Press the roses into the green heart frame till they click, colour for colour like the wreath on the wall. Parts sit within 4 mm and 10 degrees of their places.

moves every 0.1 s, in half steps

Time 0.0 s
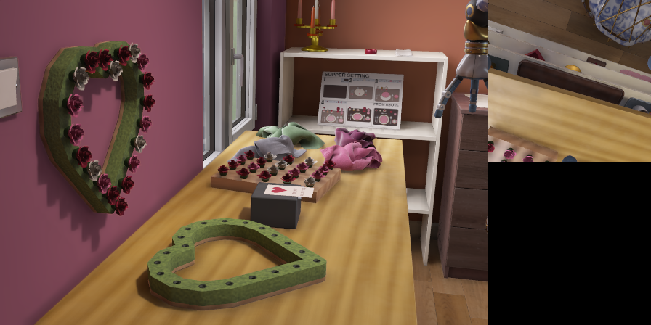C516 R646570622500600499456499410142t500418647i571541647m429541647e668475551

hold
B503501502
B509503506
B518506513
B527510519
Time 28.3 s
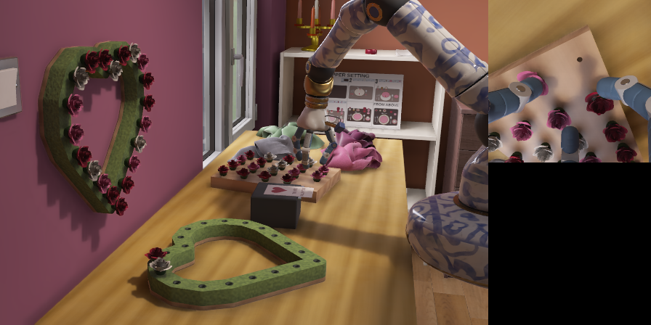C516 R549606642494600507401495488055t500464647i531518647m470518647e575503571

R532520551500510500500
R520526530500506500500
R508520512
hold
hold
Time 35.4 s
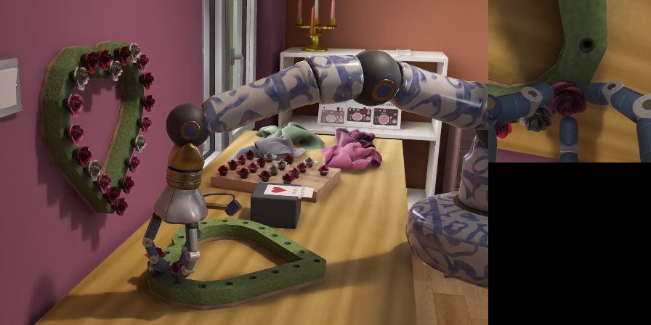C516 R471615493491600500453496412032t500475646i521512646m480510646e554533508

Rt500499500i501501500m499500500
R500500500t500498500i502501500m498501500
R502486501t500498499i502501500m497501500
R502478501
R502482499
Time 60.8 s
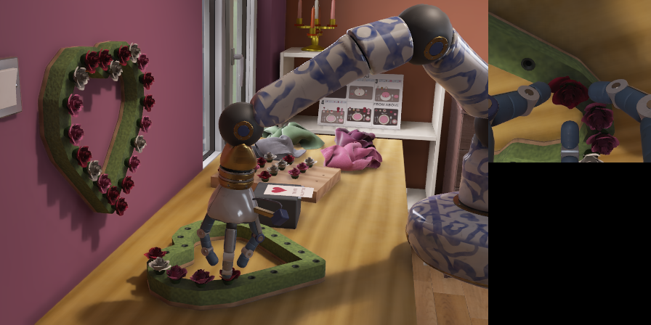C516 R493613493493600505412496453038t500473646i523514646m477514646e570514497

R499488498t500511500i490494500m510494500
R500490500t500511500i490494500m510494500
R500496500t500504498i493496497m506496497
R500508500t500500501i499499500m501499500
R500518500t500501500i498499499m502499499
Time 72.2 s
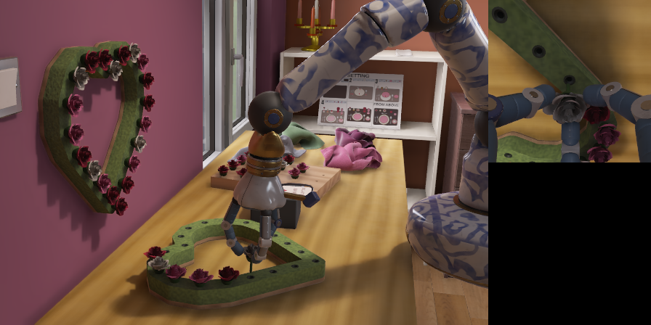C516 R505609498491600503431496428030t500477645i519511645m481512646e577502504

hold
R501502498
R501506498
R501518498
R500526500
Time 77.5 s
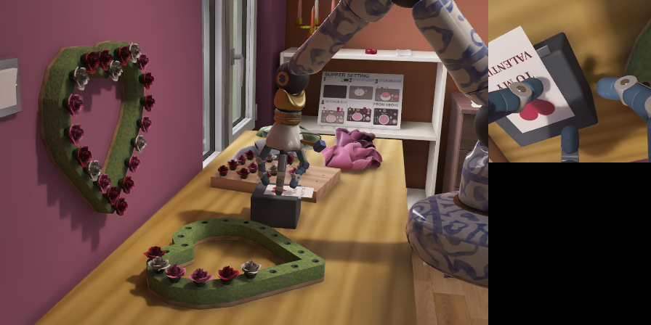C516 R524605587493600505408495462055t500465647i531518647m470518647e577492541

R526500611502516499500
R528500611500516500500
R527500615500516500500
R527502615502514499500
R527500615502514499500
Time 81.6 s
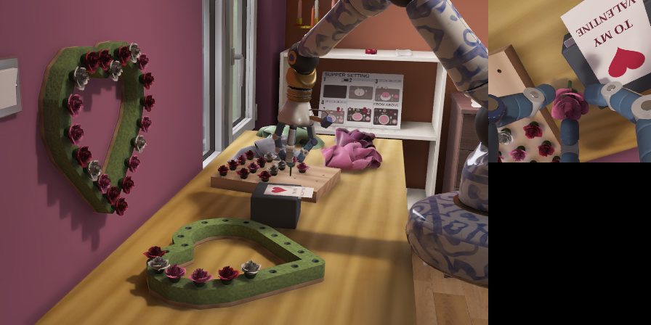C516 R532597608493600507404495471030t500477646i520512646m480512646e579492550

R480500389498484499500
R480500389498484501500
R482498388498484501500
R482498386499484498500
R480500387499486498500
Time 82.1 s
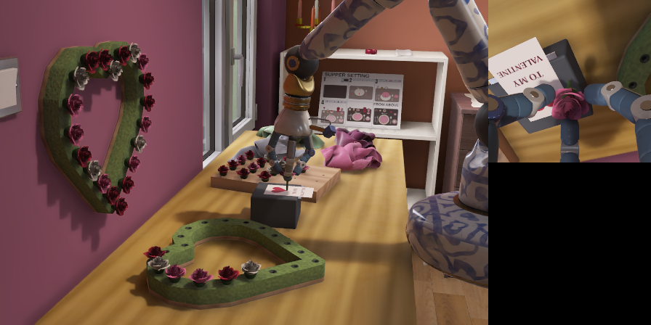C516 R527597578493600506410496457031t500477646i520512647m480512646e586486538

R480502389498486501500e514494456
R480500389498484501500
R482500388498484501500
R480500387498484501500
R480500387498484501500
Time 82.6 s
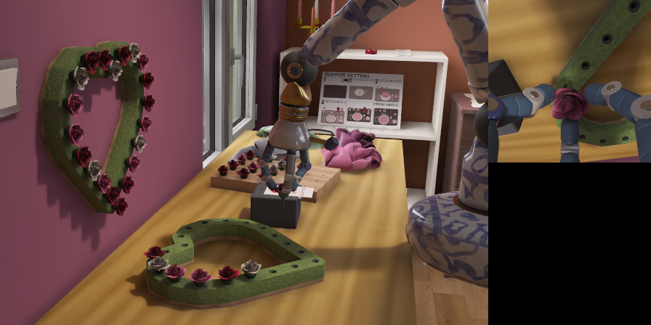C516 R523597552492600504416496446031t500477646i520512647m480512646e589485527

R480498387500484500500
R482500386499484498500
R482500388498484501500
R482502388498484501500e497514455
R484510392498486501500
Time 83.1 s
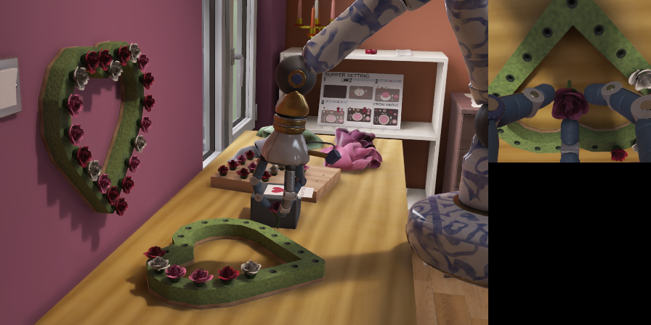C516 R518597523492600503424496435031t500477646i520512647m480512646e589488517

R483522398500486500500
R487540431498490501500
R494552466498494501500
R498548488t500504499i494497498m505496498
R499534498i493497497
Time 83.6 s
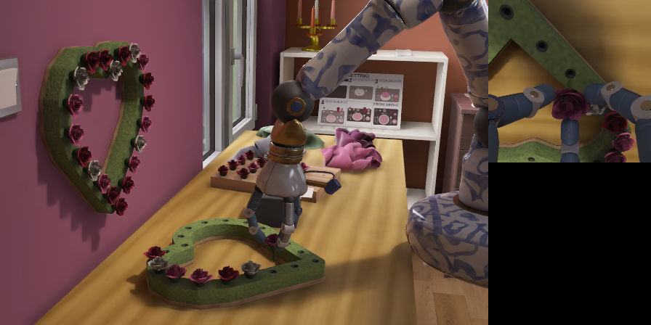C516 R515606504492600503430496428031t500477646i520512647m480512646e583494509

R501516502i494497498
Ri496498498m504498498
Rt500503498
R500500500
Rt500503499
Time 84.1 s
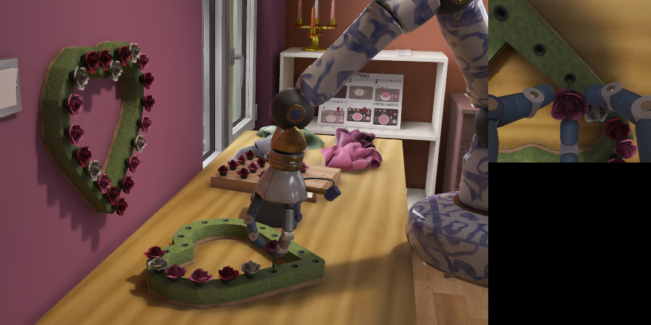C516 R515609504492600502430496428031t500476646i520512646m480511646e582495509

R500504500
R500508500
R500518500
R500526500
R500520500
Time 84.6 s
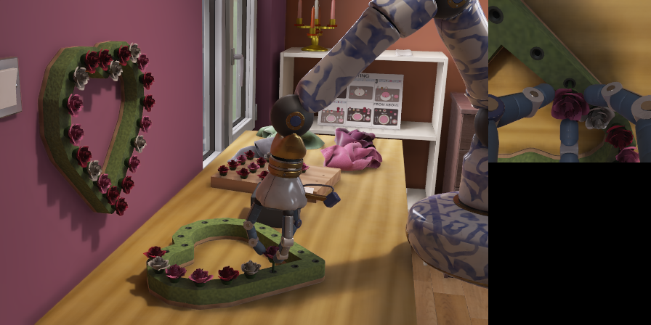C516 R515613504492600502430496428031t500476646i520512646m480511646e581496508

Ri497497499
hold
hold
R498512501t500502499i498498499m502499499
R499520502t500501500i499500500m499500500
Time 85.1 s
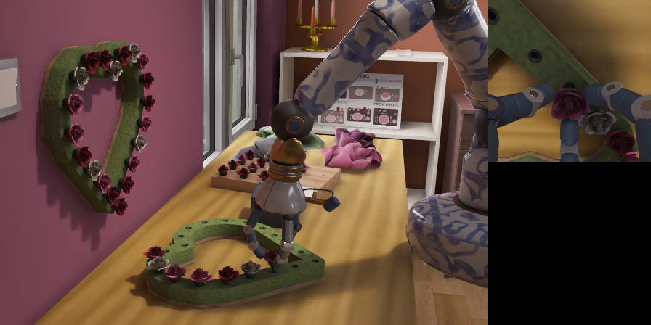C516 R515614504492600502430496428031t500476646i520512646m480512646e580497508

R498514501t500499500i500501500
R500500500t500498500i501501500m499501500
R500486500t500497500i502501500m498501500
R501478502
R500482500
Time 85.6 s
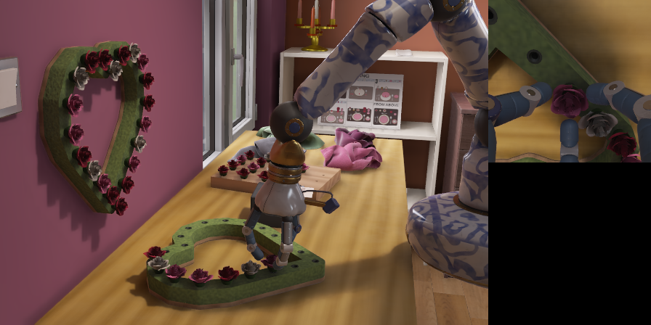C516 R515614504492600502430496428037t500473647i522513647m477513646e580497508

R500492500i502500500
Rm499501500
hold
Rt500503500i497498500m502499500
R500494500t500509500i492496500m507496500
R500488500t500512500i490494500m510495500
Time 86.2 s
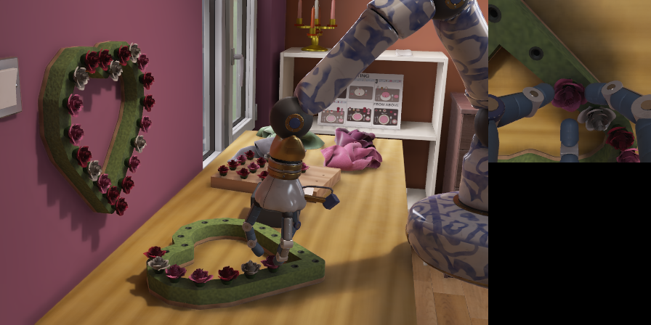C516 R514612504492600502430496428029t500478647i519511647m480512646e580496508

R500490500t500503500i496498500m505497500
Rt500507497i491495496m508495496
R500506500t500503500i498499500m501499500
R500514500t500503499i497498499m503498499
R500522500t500507497i491494495m509495496
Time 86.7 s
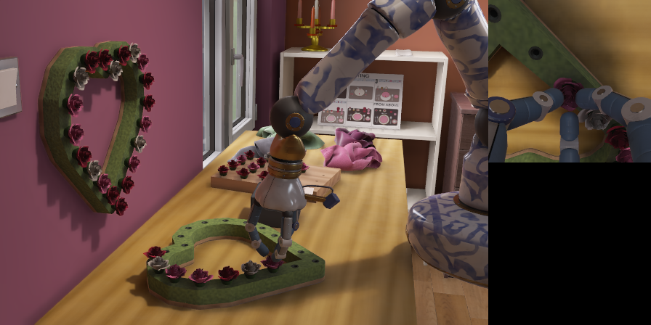C516 R515613504491600502431495428014t500485646i513508645m487508645e580496508

R499526502t500502498i495497498m505498498
R499526502
hold
Ri496497499
Rm502500500
hold
R500520500t500502500m502500500
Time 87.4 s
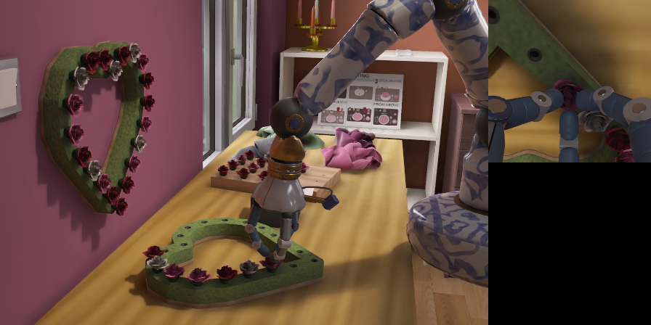C516 R514613504491600502431495428013t500485644i512508644m488506644e580497508

R502504499t500497501i502500501m497503501
R503482503t500487502i511506502m488508503
R501462518500504500500t500482502i518510502m482511503e521482506
R502450539500506500500t500483501i517509502m484509502
R503466570500510500500
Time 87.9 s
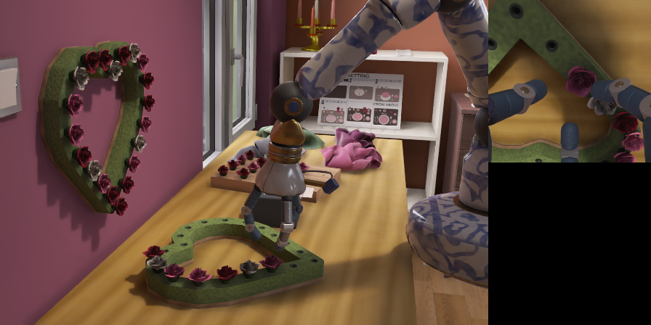C516 R515606510492600502429495430049t500467647i528516647m472516647e583494510

R502486596500514500500t500496500
R503498612500516500500
R503500612502516499500
R505500611502516499500
R504500614502516499500
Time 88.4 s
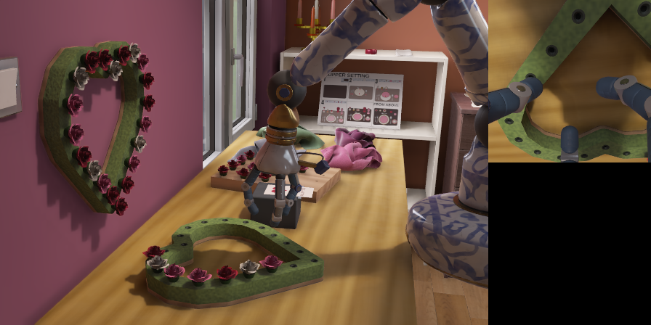C516 R515605538492600503419496441055t500464647i531517647m470518647e582491522

R504500614500516500500e484502536
R504500614500518500500
R505500611502518499500
R504502614502516499500
R503502612500516500500
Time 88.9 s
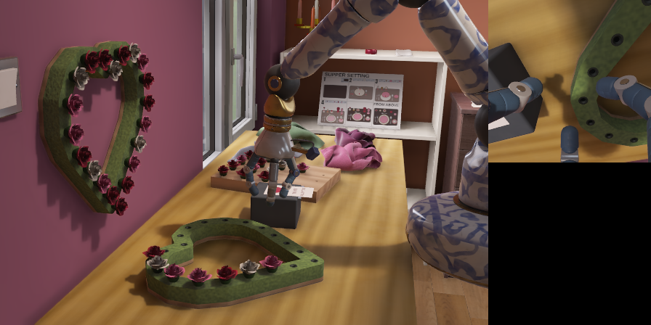C516 R516605568493600504411496454055t500464647i531517647m470518647e577492533

R503500612500516500500
R506500613502516499500
R505500611502516501500
R505500611502518501500e477526547
R504500614500518500500e475530549
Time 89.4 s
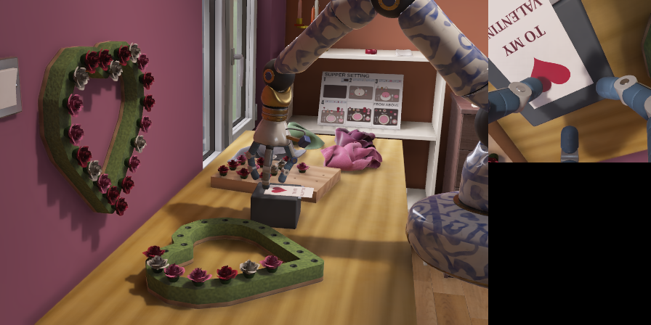C516 R517605597494600506405496468055t500464647i531517647m470518647e572497546

R503502612500516500500e477534555
R503502612501516502500e481536560
R505500611502516501500
R505500611502516499500
R503502612500516500500
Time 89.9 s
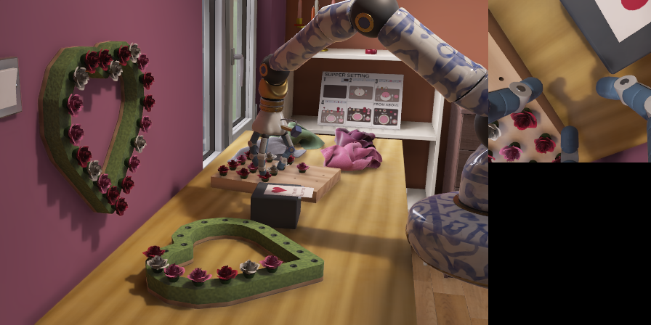C516 R518605627495600506402496482055t500464647i531517647m470518647e566508562

R503502610501516502500
R503506599502514501500
R504514582502512501500
R503524556501508502500
R502526533501506502500
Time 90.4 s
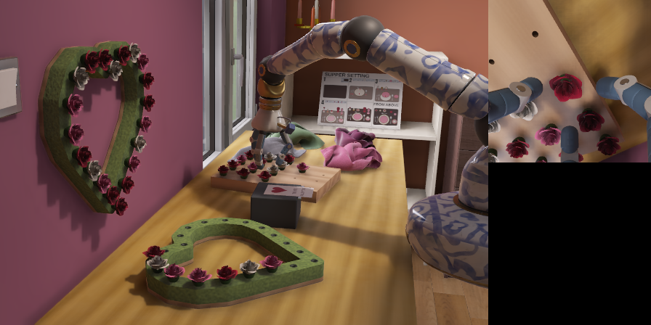C516 R519609648495600507400496493055t500464647i531517647m470518647e565521579

R500518515
hold
hold
hold
hold
R500514500t500503500i497498500m503498500
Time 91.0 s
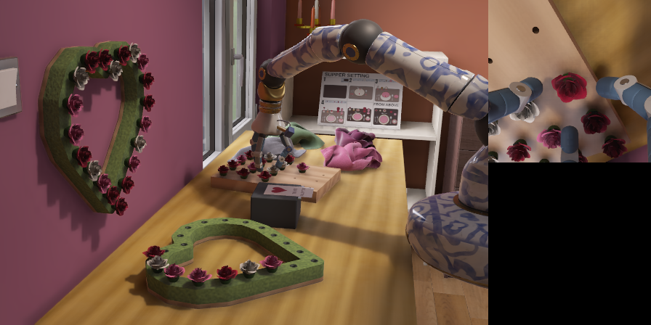C516 R518611649495600507400495494055t500464647i531517647m470518647e565523580

R500530500t500509500i492496500m508496500
R500534500t500512500i489494500m510494500
R502528499t500503499i495498499m504498499
R501518498t500506498i491495497m508495497
R500510500t500503500i499499500m503498500
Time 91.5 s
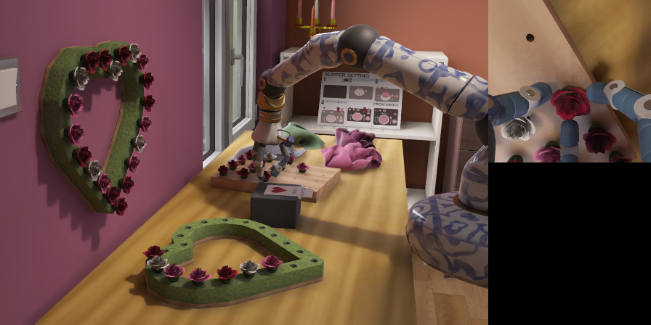C516 R519617649495600507400496494035t500474646i522513646m478513646e564526581

Rt500504500i496498499m504498499
Rt500505499i494497498m506497498
R500500500i493496497
R500494500t500505498i492496497m507496497
R500476500i493496498m506496498
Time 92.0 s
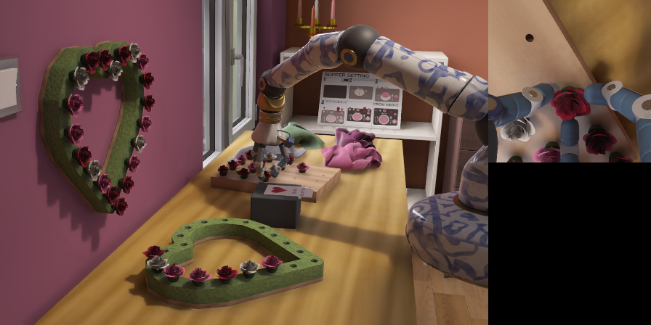C516 R519617649495600507400496494032t500476646i520512646m480512646e564526581

R499452498t500503499i495498499m504497499e500482487
R496430495500498500500
R493420483500496500500
R480430456500490500500
R466450425499484498500
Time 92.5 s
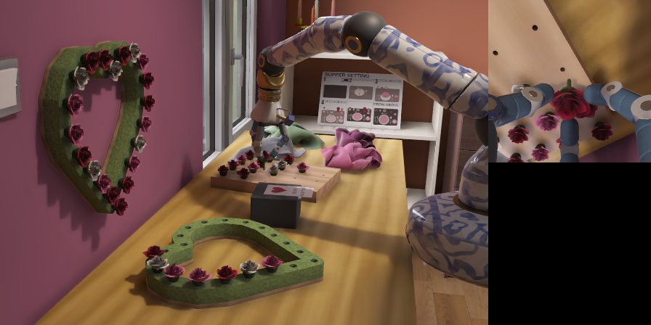C516 R517601645494600507401495490032t500475646i520512646m479512646e565518576

R455472403499478498500
R454490397500478500500
R453498395500478500500
R451500396500476500500
R451500396499476498500e491488444
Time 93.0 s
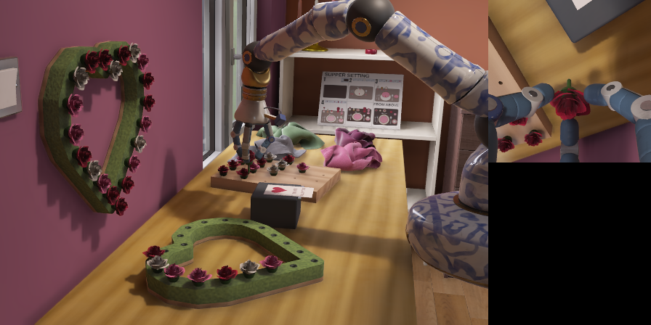C516 R505598618493600507405496470032t500475646i520512646m479512646e564509561

R453500395499476498500e489492445
R453500395498478501500e492494448
R454500397498478501500
R454500397500478500500
R453500395500476500500
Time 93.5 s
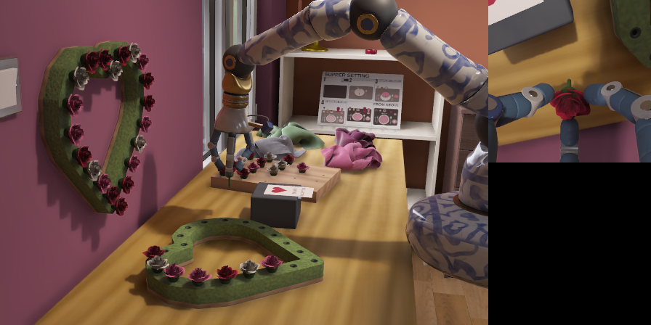C516 R494598594493600505412496453032t500475646i520512646m479512646e562508547

R453500395498476501500
R454500397498478501500
R453500395500478500500
R453500395500476500500
R454500397498476501500
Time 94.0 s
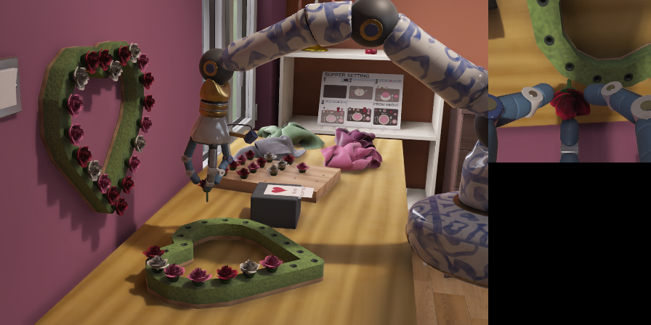C516 R481598564492600504425496434032t500475646i520512646m479512646e559511537

R453502395498476501500e479534460
R451500396500478500500
R453502395500478500500
R454506399498478501500t500504499m505498498
R459516406498478501500
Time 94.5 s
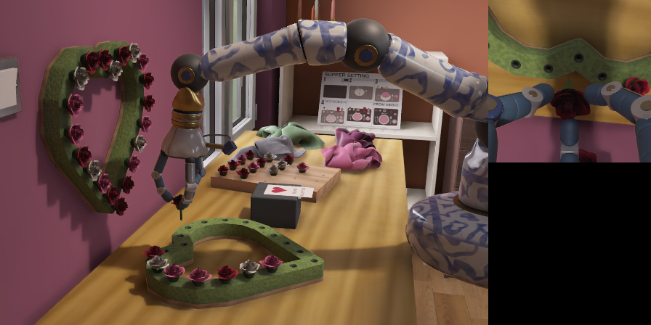C516 R468598536492600501440496420032t500476646i520512646m479512646e553523528

R468534430499484502500i495497498m506497498
R481548458499490502500t500505498i494497497
R493544483i493497497m507496497
R497534497t500503499i496498499m504497499
R500518500500500500500i496498499m504497498
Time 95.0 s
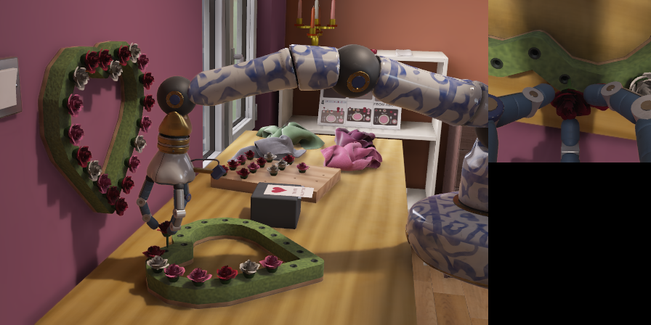C516 R464608526491600500447495415031t500476646i520512646m480512646e549533526

R501506502
hold
hold
hold
hold
R495498506
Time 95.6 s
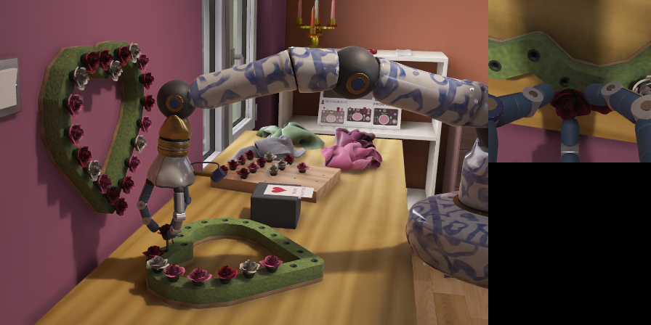C516 R464609526491600500447496415032t500476646i520512646m480512646e549533526

R490498509
R492502509
R497510503
R500520500
R500528500
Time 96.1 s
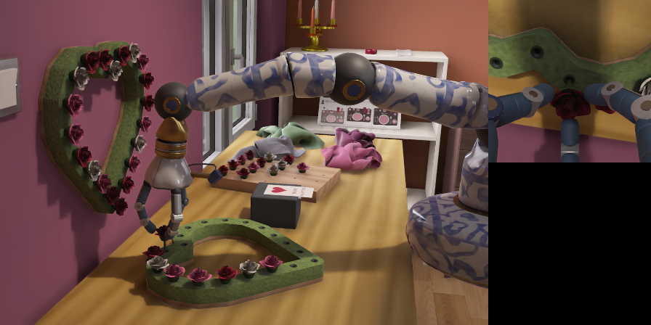C516 R462611527491600500447496415032t500476646i520512646m480512646e548537527

R500520500
hold
hold
R500512500i496499499m503498499
R500520500t500501500i499500500m501499500
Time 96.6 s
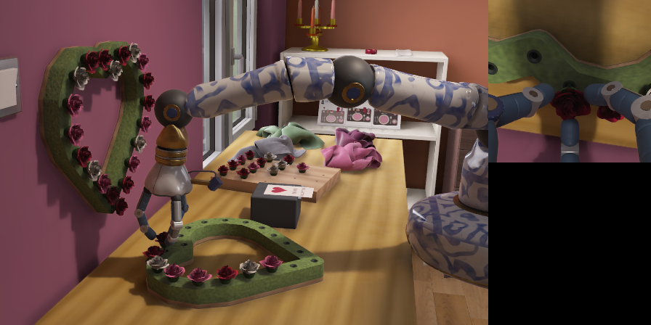C516 R462614527491600500447496415032t500476646i520512646m480512646e548538527

R501514502t500499500i501500500m499500500
R501500502t500498500i501500500m499501500
R500488500t500498500i502501500m498501500
R500478500t500498500
R500482500
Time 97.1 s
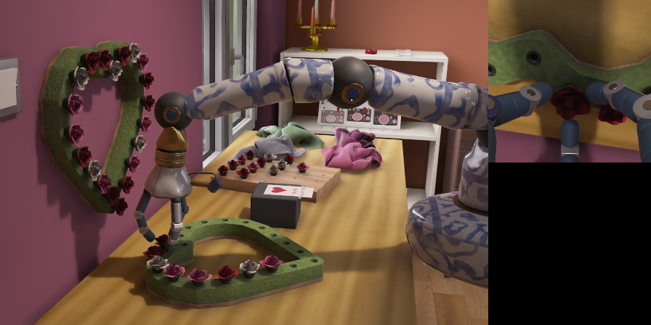C516 R462614527491600500447496415037t500473647i522513647m477513646e548538527

Ri502501500
R500500500m499500500
hold
Rt500503500i497498500m502499500
R500494500t500508500i492495500m507496500
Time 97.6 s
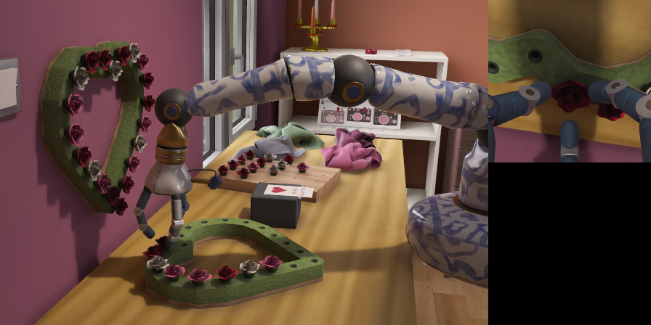C516 R462613527491600500447496415039t500473647i524514647m477514646e548537527

R500488500t500512500i489494500m510494500
R500488500t500503499i497498498m502499499
Rt500509496i488493494m512493495
R500508500t500503500i497498500m503498500
R500520500t500505499i494496498m506496498
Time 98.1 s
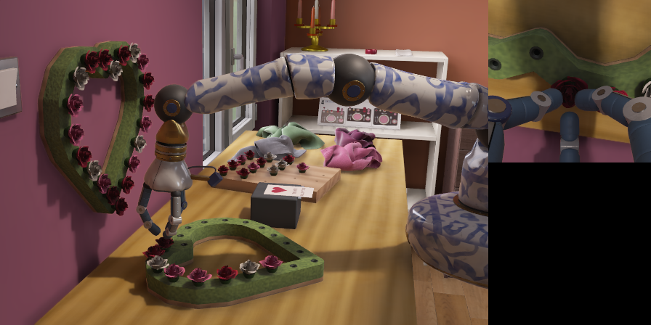C516 R462612527491600500447496415011t500485645i511506644m488507644e548537527

R500530500t500510495i487493493m513493492
R499538502t500515492i484491490m518490488
R496538501t500510496i492495496m511493494
Rt500504500i502501502m505494498
Rt500499502i507504505m499496501
